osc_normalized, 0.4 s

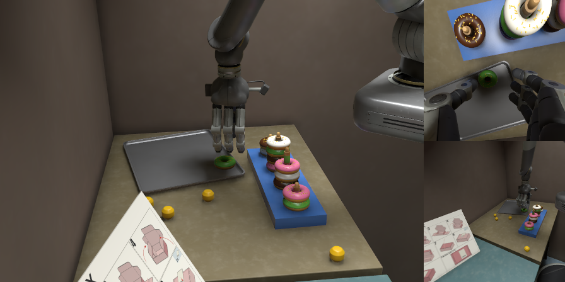R 491 156 102, -1 0 -100, -48 88 1, 70, tips 0 -48 175, 30 46 178, 0 45 178, -30 45 178. Camera -207 1144 629, 56 -72 -40, -80 -60 -3

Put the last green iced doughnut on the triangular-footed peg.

[0.157, -0.037, -0.194, -0.003, 0.000, 0.120, 0.08, 0.000, 0.000, 0.000, 0.000, 0.000, 0.000, 0.000, 0.000, 0.000, 0.000, 0.000, 0.000]
